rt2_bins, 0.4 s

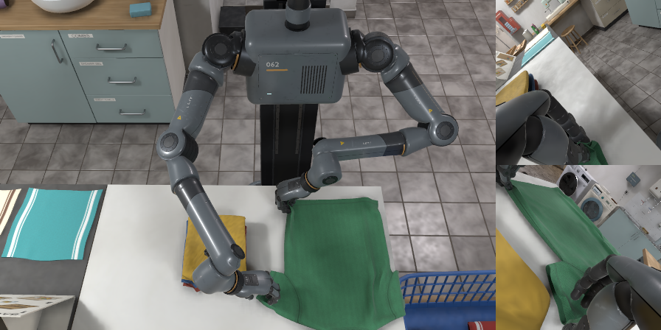R 631 -112 34, 6 8 -100, -23 97 6, 31, tips 17 23 124, 26 71 124, 6 70 124, -15 71 121. L 327 -19 18, 1 1 -100, 1 100 1, 0, tips 17 -39 124, 24 -53 126, 6 -51 126, -13 -48 121. Base. Camera 1137 -100 1284, -60 -3 -80, -1 100 -3

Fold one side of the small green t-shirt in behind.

0 128 128 116 128 128 128 172 128 128 128 128 128 128 128 128 128 128 128 128 128 128 128 128 128 128 255 128 128 128 128 128 128 128 128 128 128 128 128 128 128 128
